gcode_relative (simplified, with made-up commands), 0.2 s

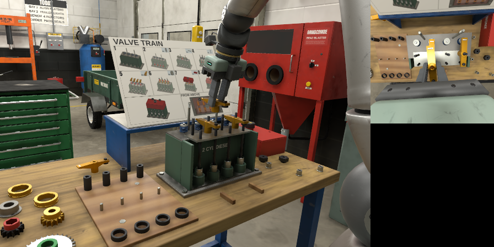R 514 -121 233, 25 1 -97, 5 -100 0, 21. Base. Camera -55 367 366, 80 -54 -26, -55 -83 4

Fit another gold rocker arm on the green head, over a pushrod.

G91 G1 X16.2 Y-33.3 Z3.8 A0.3 B-0.3 C-1.5 S0.4
